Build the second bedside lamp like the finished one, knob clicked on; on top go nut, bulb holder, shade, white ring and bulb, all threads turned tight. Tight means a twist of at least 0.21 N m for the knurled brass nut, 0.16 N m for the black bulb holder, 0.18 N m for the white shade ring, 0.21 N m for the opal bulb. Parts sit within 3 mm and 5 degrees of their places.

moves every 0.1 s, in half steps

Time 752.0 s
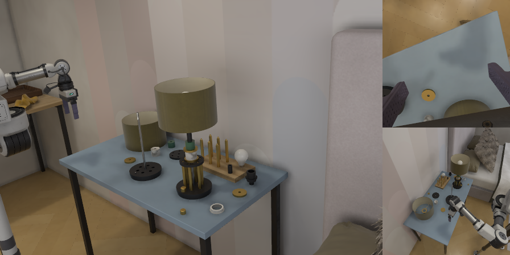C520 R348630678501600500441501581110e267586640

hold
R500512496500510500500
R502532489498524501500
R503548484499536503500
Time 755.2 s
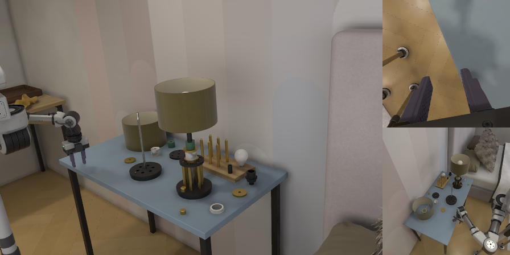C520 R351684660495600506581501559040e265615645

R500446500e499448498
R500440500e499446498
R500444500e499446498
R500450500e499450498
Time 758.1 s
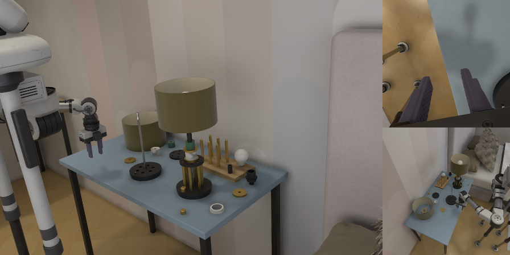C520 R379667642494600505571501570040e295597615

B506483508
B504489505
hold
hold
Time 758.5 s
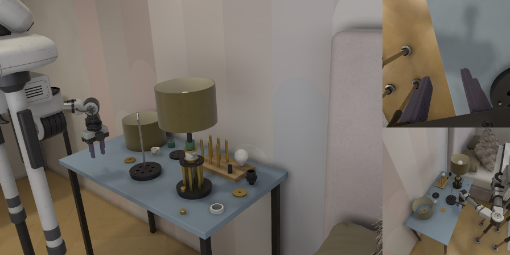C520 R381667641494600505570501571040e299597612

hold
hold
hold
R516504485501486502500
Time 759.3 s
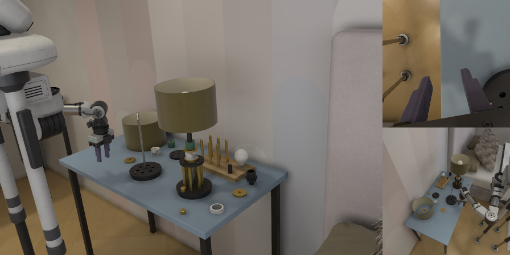C520 R389670634490599505549501587040e305600619

R543514460502458506500
R541514461503458507500
R540514459501460508500e559522542
R541514461501460508500e562520541
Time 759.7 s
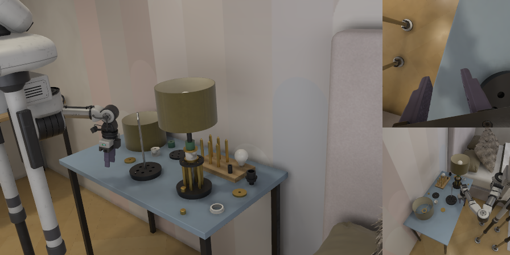C520 R398672626483599502522501598040e316605628

R541514461501458508500
R542516458500458506500
R540518459500460506500e563514530
R540518459500460506500e568492532
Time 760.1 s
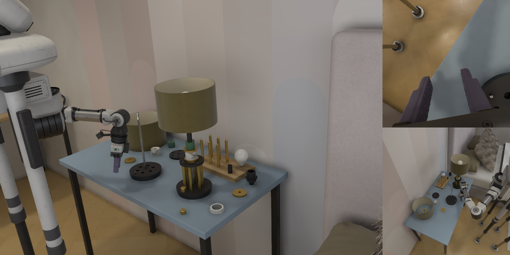C520 R406676617478598497493501600040e329610635

R541518461499458509500e566502528
R542518458498458507500e560526518
R542520458498458507500e554538512
R540518459497460508500e552536508
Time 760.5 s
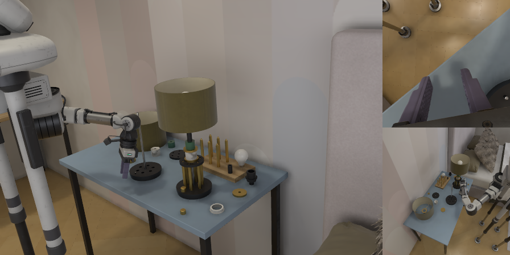C520 R415680609475596489464501593040e341613639

R541520461496460506500
R543520460496460506500
R542520458496458506500
R544520458496458506500
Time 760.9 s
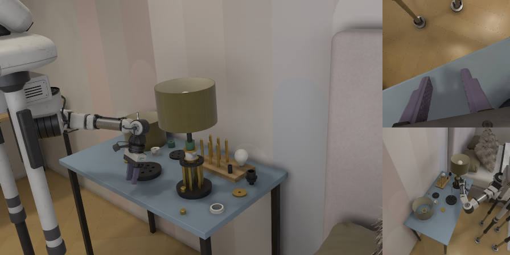C520 R423684601475594479439501580040e351621640

R544520458496460506500
R544518458495460504500
R544516458495460504500
R544514458495458504500e526532490
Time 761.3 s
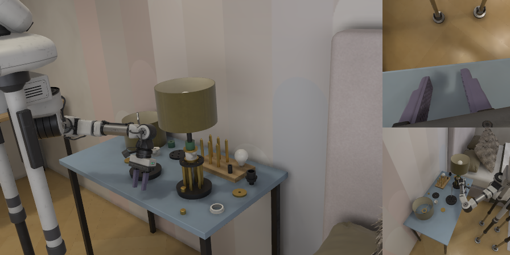C520 R432687592478593469420501559040e358629638

R546514457493460505500e526530490
R546512459493460503500e523532487
R548510458493460503500e520534486
R548508458493458503500e520534484
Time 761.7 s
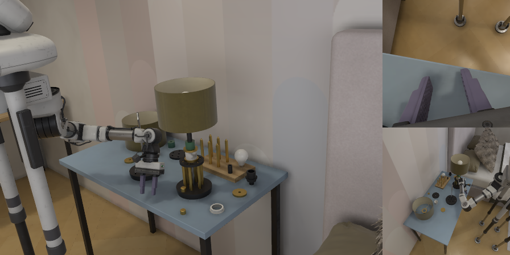C520 R442689584486590459406501534040e363635635

R550506458492458501500e516538481
R550504458494460500500e514548474
R550502458494460500500
R550500458494460500500
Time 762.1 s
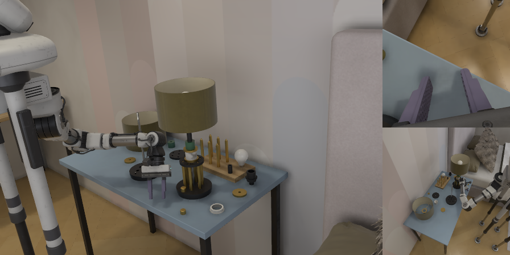C520 R452690575498588453400501506040e367644631

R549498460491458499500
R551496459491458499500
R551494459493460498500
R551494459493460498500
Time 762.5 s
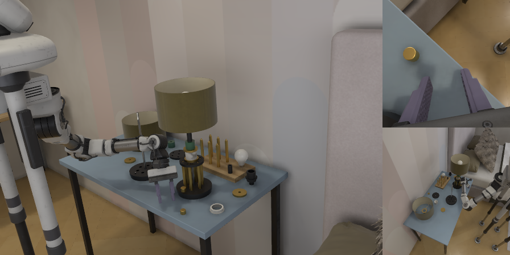C520 R462689567512585450403500477040e370651626

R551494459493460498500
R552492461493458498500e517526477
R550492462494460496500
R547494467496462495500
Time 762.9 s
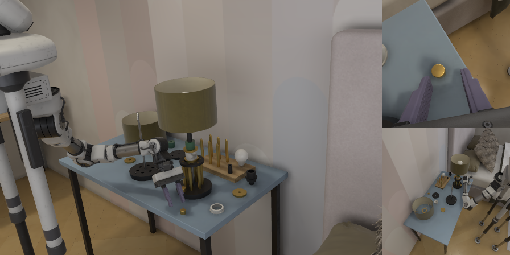C520 R472688560527583451413500451040e373656621

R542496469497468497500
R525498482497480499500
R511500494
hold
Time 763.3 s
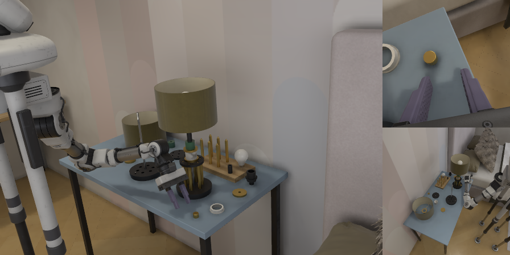C520 R477688556534582454420500441040e376660617

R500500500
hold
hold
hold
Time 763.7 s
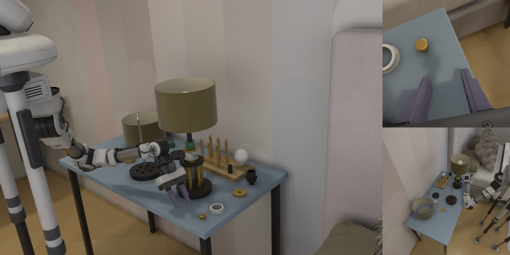C520 R477688556534582454419500441040e376660617

R524502484e527498498
R548504469499500498500e555500492
R559506465e566498488
R554504473
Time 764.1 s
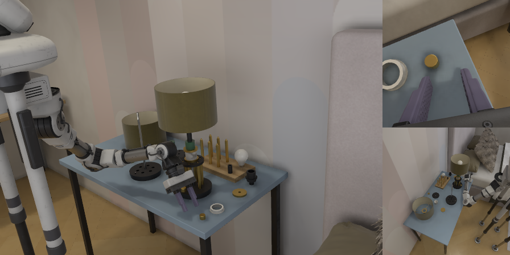C520 R486689551534582454419500441040e384660616

R533500485
hold
hold
R500500500
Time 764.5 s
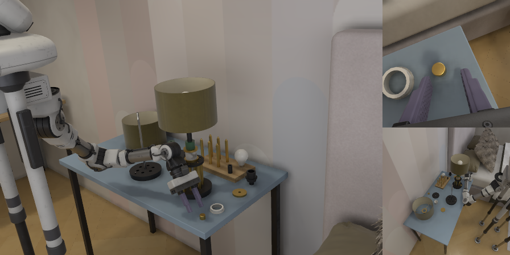C520 R488689550534582454419500441040e388660615

hold
R507500497
R520500490
R529502485
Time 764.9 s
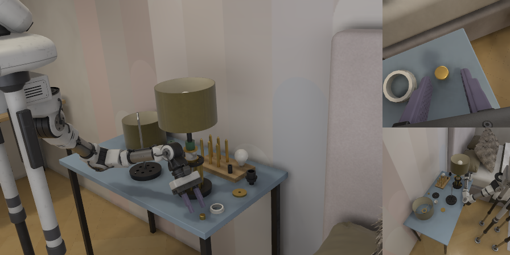C520 R491689549534582454419500441040e390659614

R528502483
R519500488
R511498494
hold
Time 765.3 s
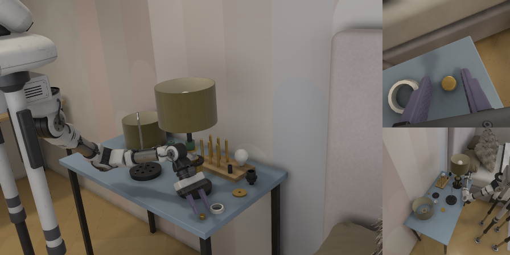C520 R495689547534582454419500441040e395659613

hold
hold
R498514501
R498526501e495504498
R498530501
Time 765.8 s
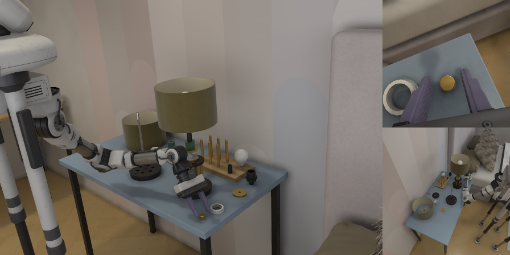C520 R494692547534582454419500441040e394660612

R500522500
hold
R500504500
hold
R500500500501500502460
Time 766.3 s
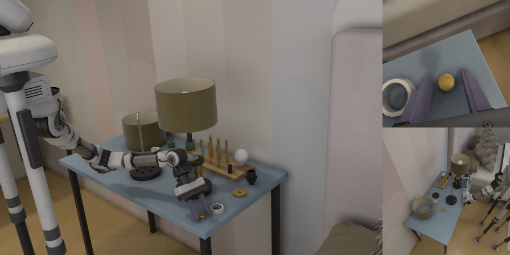C520 R494694547534582454419500441040e393660612

hold
hold
hold
hold
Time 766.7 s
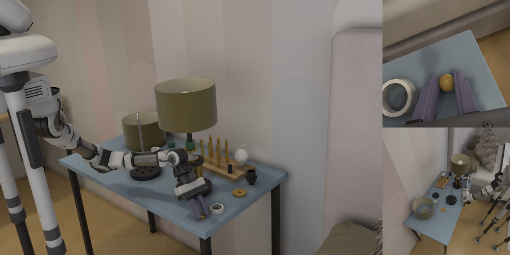C520 R494694547534582454419500441021e394660612

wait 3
R494490507
R485482512
R464480531
R440484546e431500522
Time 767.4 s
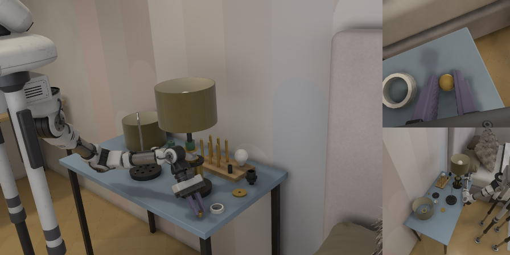C520 R491692549534582454419500441021e390660613

R423488561e407498526
R411490565e398496525
R408492567e393492521
R406494568e389486516
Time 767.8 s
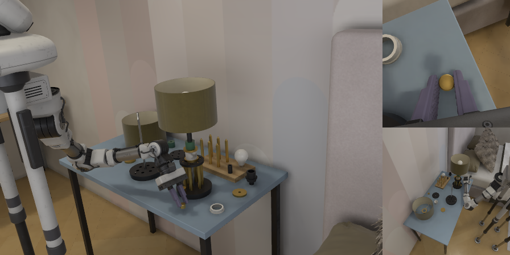C520 R474690562534582454420500440021e370660618

R405494566e386480511
R403494565e387474506
R402492563e387470500
R402494563e387464496
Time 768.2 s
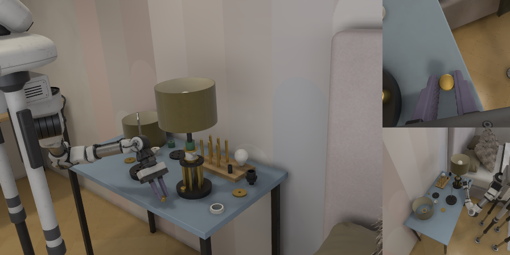C520 R455688575535582454420501441021e347655619

R404494564
R405492566499500503500
R411490570
R417492574
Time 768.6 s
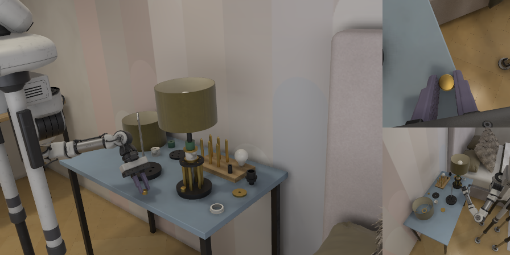C520 R436686588534582454420500440021e326647615

R430494580
R441494582
R456494587
R465494594
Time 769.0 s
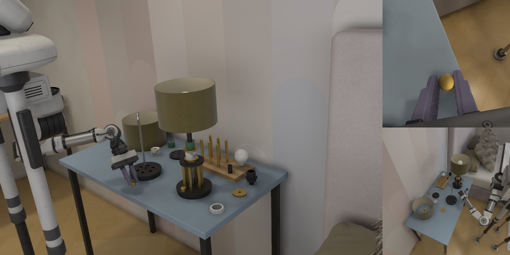C520 R423685605534582454420500441021e315641612

R476494605
R482494611
R492494614e520474535
R496494608
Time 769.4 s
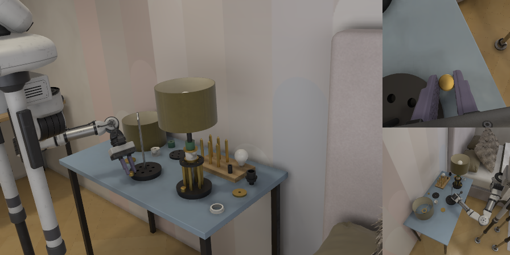C520 R419684626534582453419500441021e317637616

R502496589
R503498565
R503498535
hold
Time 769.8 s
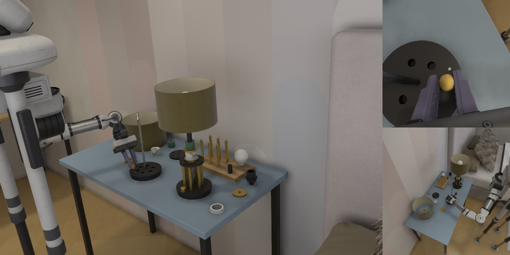C520 R419683640534582453419500441021e322634622

hold
hold
R506506483
R513512467
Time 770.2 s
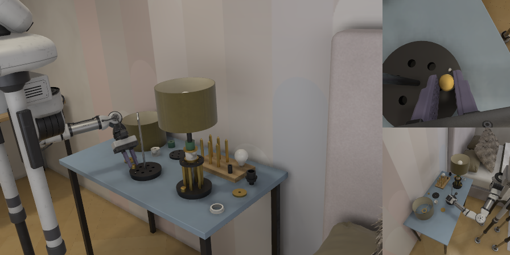C520 R420683639534582454420500441021e322634622

R513516467
R509516478
R503518490
R502520495
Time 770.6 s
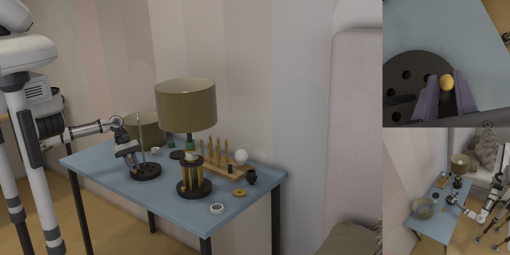C520 R422687635534582454420500441021e322637620

hold
R500506500
hold
hold
